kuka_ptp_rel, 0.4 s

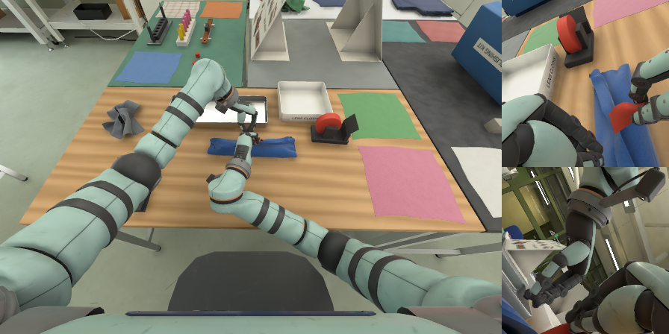R joints 31 -1 -54 97 -33 -108 94, 488 -8 906, 67 -39 -62, 65 -8 75, 0, tips 12 38 105, 19 41 105, 2 39 106. L joints 61 13 -22 65 95 -107 11, 545 11 884, -31 0 -95, -41 91 13, 0, tips 13 -35 104, 18 -43 105, 4 -41 105. Torso joints 239. Base. Head 0 52. Camera 135 1 1349, 51 0 -86, 0 -100 0

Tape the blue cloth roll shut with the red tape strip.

R: PTP_REL {A1 -2.02, A2 -0.08, A3 -1.30, A4 1.70, A5 -1.21, A6 -0.93, A7 0.01}
